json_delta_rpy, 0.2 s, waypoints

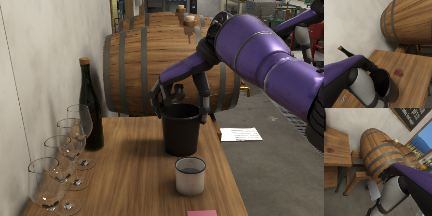R 660 67 1121, 0 0 -100, 100 0 0, 168, tips 26 -18 216, 37 182 218, 7 183 219, -22 184 213, -49 181 180. L 765 628 1036, 0 0 -100, -95 -30 0, 128, tips 26 -10 218, 41 -170 222, 11 -161 219, -18 -76 98, -39 -73 89. Camera 85 1420 1482, 65 -66 -38, -72 -70 -2

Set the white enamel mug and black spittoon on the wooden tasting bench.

{"right": {"position": {"x": 0.0, "y": 0.1, "z": 0.1}}, "left": {"position": {"x": -0.2, "y": 0.2, "z": -0.8}, "rotation": {"roll": -0.2, "pitch": 0.1, "yaw": 0.0}, "grip": 0.68, "thumb": {"thumb_x": -0.4, "thumb_y": -18.0, "thumb_z": -0.2}, "index": {"index_x": -0.3, "index_y": 3.0, "index_z": 0.9}, "middle": {"middle_x": 0.0, "middle_y": 14.5, "middle_z": -0.6}, "ring": {"ring_x": -0.4, "ring_y": -0.6, "ring_z": -0.4}, "little": {"little_x": 1.3, "little_y": 0.8, "little_z": 0.1}}}
